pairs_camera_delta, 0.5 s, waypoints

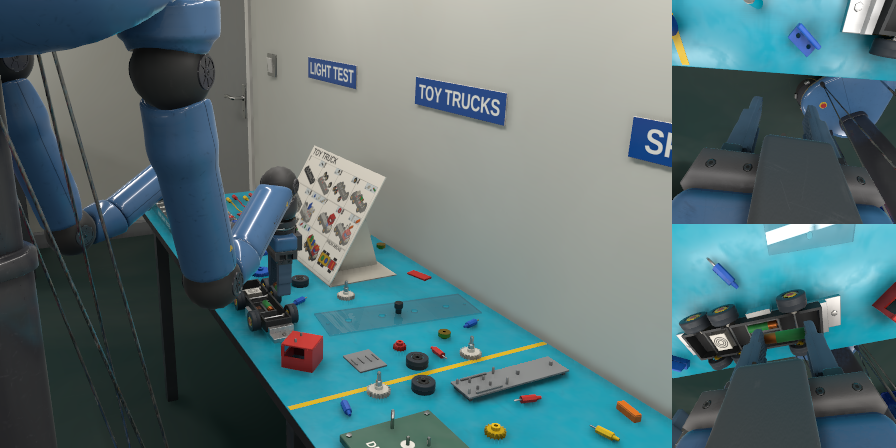R -121 130 1469, -3 95 32, 37 31 -87, 49. L -363 65 1654, -1 95 31, 33 30 -90, 52. Base. Camera 668, 1 -95 -31

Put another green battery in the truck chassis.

R: position x=-44 y=+17 z=+31 rotation rx=-1.0 ry=-2.0 rz=-1.5 grip=-10 | base forward=+0 left=+0 turn_left=+0.0
